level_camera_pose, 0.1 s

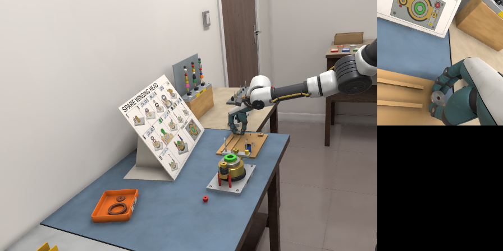R 137 544 1237, -1 100 1, -67 -1 74, 19, tips 15 30 124, 24 63 125, 7 66 125, -10 41 56, -22 41 51. Base. Camera 567, -5 37 93, 99 13 0
R534636559499600501433499574019t500500500i500500500m500500500r500500500l500500500 B500500500

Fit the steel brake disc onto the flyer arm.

R534634559499600501433499574005t501508498i499496499m500496498r500502499l501500500
